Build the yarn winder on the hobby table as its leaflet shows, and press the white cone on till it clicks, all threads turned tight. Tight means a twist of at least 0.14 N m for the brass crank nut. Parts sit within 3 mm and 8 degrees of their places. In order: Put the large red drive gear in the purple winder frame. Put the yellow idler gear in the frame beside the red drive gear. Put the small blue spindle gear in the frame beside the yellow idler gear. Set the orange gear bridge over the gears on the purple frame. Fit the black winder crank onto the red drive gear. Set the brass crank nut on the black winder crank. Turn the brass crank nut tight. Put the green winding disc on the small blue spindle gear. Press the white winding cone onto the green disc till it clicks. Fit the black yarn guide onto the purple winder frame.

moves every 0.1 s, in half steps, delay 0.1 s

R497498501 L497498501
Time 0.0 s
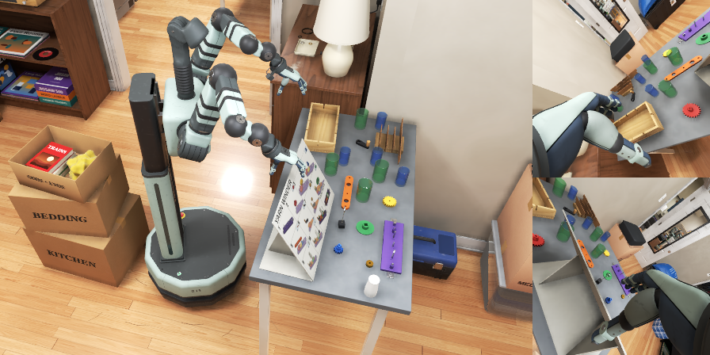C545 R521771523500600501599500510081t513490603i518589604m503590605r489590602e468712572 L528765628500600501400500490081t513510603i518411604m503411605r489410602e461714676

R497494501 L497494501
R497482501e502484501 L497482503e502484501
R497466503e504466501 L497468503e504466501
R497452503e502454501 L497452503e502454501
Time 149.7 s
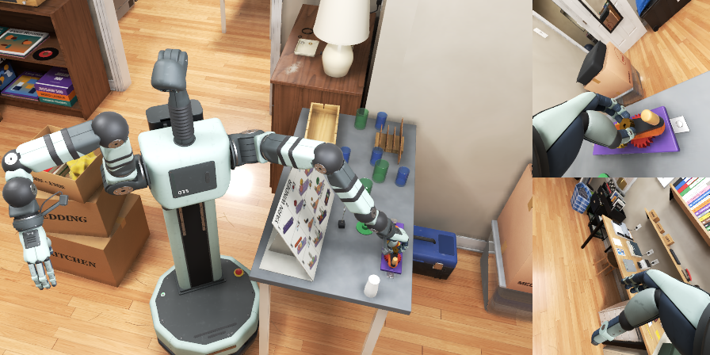C545 R370745412501600500533500406081t513490603i518589604m503590605r489590602e405687475 L615830488500600501401500487017t514474604i520446604m505443605r492466552e548727498

L499496502500548500500t500479492i499509497r500500498
L500496500500518500500t500476490i498511497m500514495r500500498
Lt500473488i498512496m500515494r500499498
Li498511496r500499498
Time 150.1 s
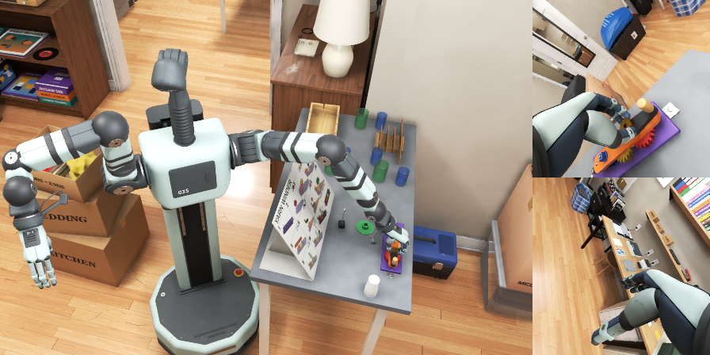C545 R370745412501600500533500406081t513490603i518589604m503590605r489590602e405687475 L615830488500600501401500516016t515474604i520448605m504444605r492466550e549725501

L499496502498502499500r500499498
L499498502498518499500t499473487
L499498502500530500500
L499496502500524500500
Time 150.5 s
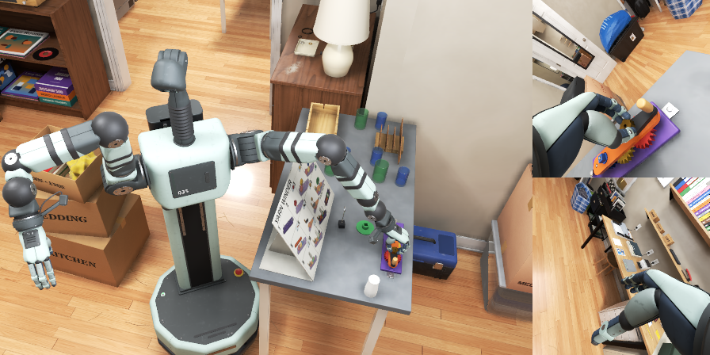C545 R370745412501600500533500406081t513490603i518589604m503590605r489590602e405687475 L615830488500600500403500524015t515474604i520448604m504444605r492465548e550725503

Lm501515493r500499499
hold
hold
L499498502500518500500
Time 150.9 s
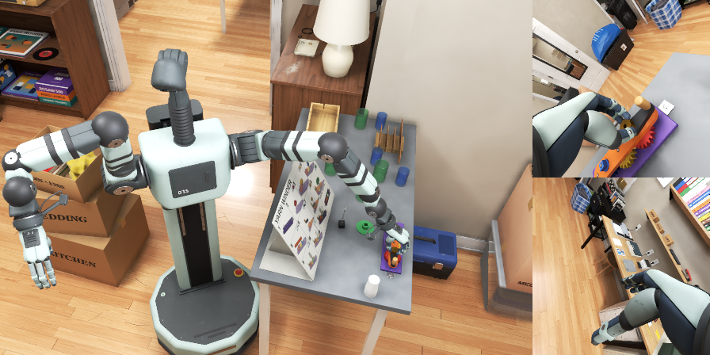C545 R370745412501600500533500406081t513490603i518589604m503590605r489590602e405687475 L615830488500600500405500531016t514474604i520448604m505444605r492464547e551725504

L499498502501534498500
L499496502501526498500
L501496503500510500500t499472488i498509497
hold
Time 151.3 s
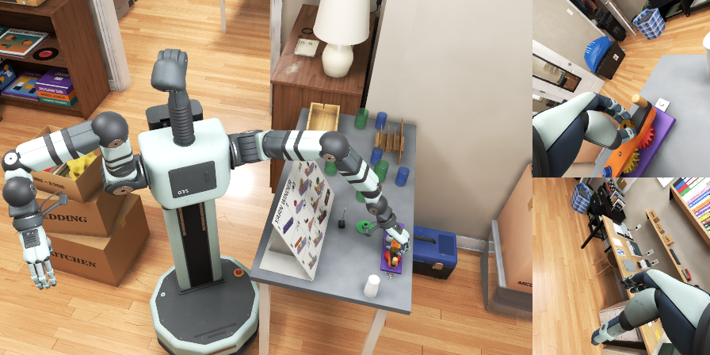C545 R370745412501600500533500406081t513490603i518589604m503590605r489590602e405687475 L615830488500600500411500546016t514474604i520448604m505444605r492464547e552726506

hold
L499498502500538500500
L499498502502570501500
L500498504500556500500
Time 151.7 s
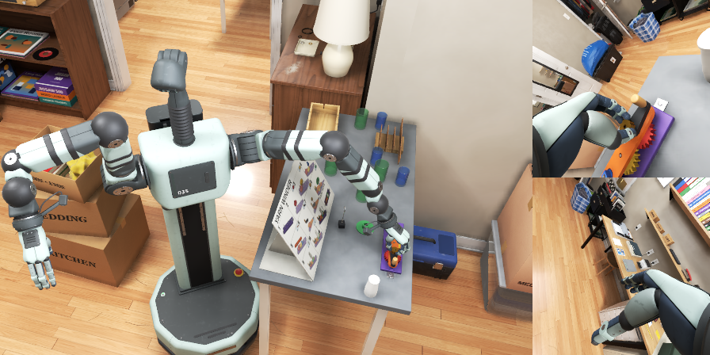C545 R370745412501600500533500406081t513490603i518589604m503590605r489590602e405687475 L614830488500600500420500561016t513475604i519449604m505444605r492464547e555728510

L501498503500524500500
hold
hold
L500498500500538500500
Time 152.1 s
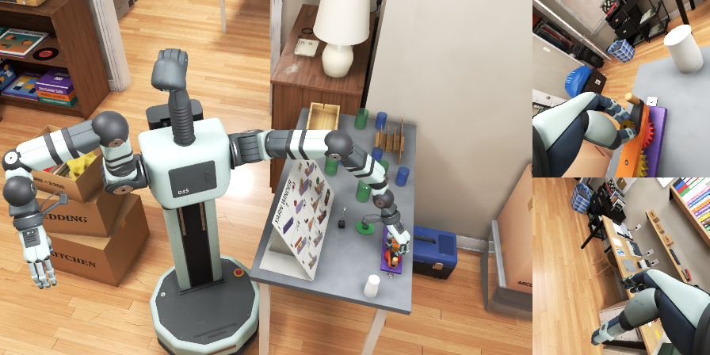C545 R370745412501600500533500406081t513490603i518589604m503590605r489590602e405687475 L614830489500600501432499574016t513475604i519449604m505444605r492464547e556730511

L499498502500570500500
L501498503500556500500t498471487i499508497m500514494
L499498502500524500500
hold
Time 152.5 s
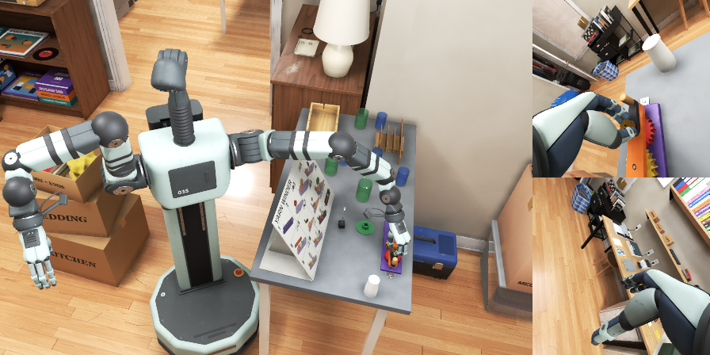C545 R371745413501600500533500406081t513490603i518589604m503590605r489590602e405687475 L615830489500600500460499592016t516475604i519448605m505445605r492464547e560736517

Lt495473487
L498498499500504500500
L500498500500520500500
L498498499500532500500
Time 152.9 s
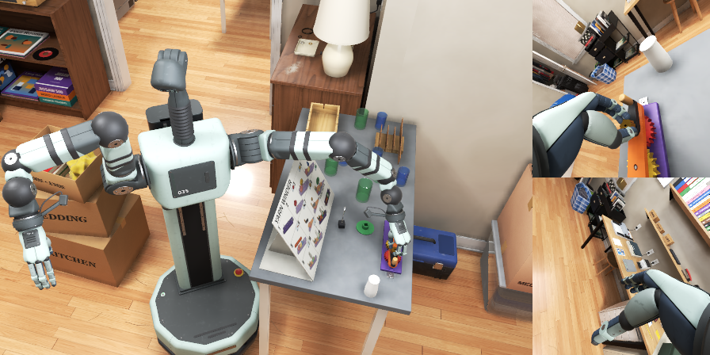C545 R370745412501600500533500406081t513490603i518589604m503590605r489590602e405687475 L614830489500600501463499593015t516474604i519448604m505444605r492464547e561737518

L499498502500524500500t494473487
hold
Lt494474488i499505498
L504498500501502498500
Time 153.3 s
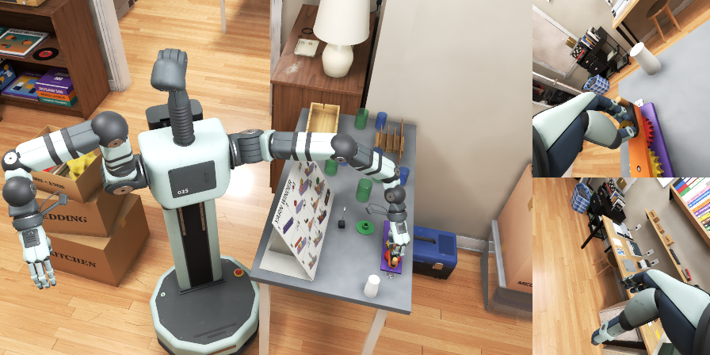C545 R370745412501600500533500406081t513490603i518589604m503590605r489590602e405687475 L614830489499600500476499597013t515473603i519451604m506444605r492464547e562740519

hold
hold
L504498500500498500500t497481492i500504499m499511495
L504498500500496500500t498493498i500501500m500504499
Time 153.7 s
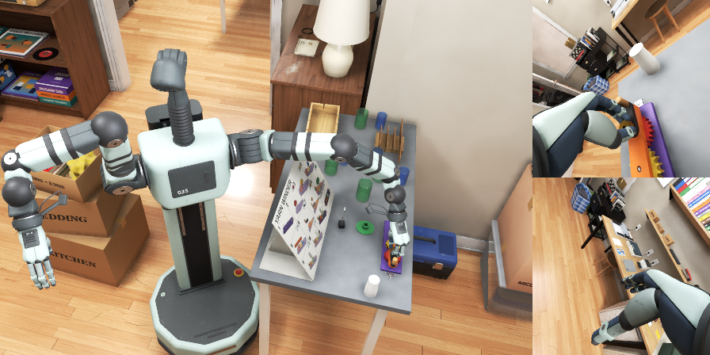C545 R370745412501600500533500406081t513490603i518589604m503590605r489590602e405687475 L614830489500600501476499597013t515473604i519451604m506444605r492464547e562740519

L504498500498496499500t500501500i500499500m501500500
L504498500499492497500m500499500
L502498501501472498500t499500500i500499500m500499500
L502498501500450500500i500499500m500498500
